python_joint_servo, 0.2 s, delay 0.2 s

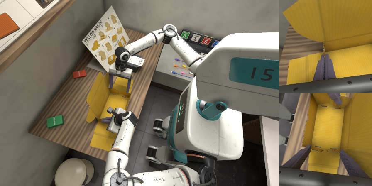R joints 100 39 -100 91 -71 73 -43, 499 -128 88, -1 29 -96, 100 3 0, 100. L joints 112 22 -127 118 -128 62 110, 522 91 47, 63 -1 -78, -2 -100 0, 2. Torso joints 340. Base. Camera 318 277 874, 5 -47 -88, -96 -28 9
right.servo_j([1.745, 0.686, -1.754, 1.592, -1.237, 1.281, -0.747])
right.gripper.move(0.100)
left.servo_j([1.953, 0.386, -2.217, 2.053, -2.239, 1.079, 1.919])
left.gripper.move(0.002)
torso.move(0.340)
base.move(0.000, 0.000, 0.000)

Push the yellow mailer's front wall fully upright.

right.servo_j([1.732, 0.684, -1.765, 1.598, -1.259, 1.266, -0.750])
left.servo_j([1.939, 0.378, -2.219, 2.038, -2.236, 1.072, 1.916])
left.gripper.move(0.022)
